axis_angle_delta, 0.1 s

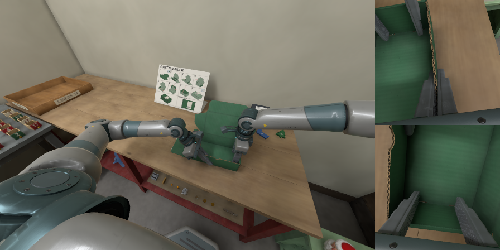R 562 -20 25, 2 -3 -100, 99 16 2, 67. L 479 86 21, 11 -64 -76, -99 -15 -1, 3. Base. Head 26 43. Camera 127 39 594, 65 32 -68, 44 -90 0

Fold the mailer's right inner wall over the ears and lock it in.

right position: 0.7 -0.3 1.7; rotation: 0.07 -1.00 0.00 11.2; gripper: 6.6
left position: 0.0 0.2 -1.2; rotation: -0.77 0.34 0.55 0.8; gripper: 0.0
base: 0.0 0.0 0.0
